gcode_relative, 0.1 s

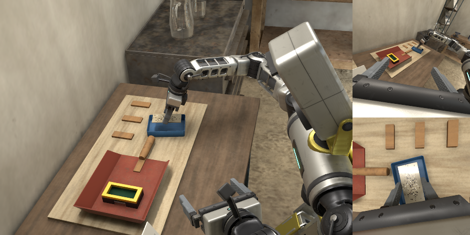R 488 -393 74, 37 0 -93, -3 -100 -1, 50. L 349 187 315, 38 -87 -31, -92 -39 -3, 110. Base. Camera 367 736 960, 6 -78 -62, -100 -3 -6

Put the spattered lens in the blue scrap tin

T1 G91 G1 X0.7 Y0.4 Z-5.4 A0.0 B0.0 C0.0 S39.9
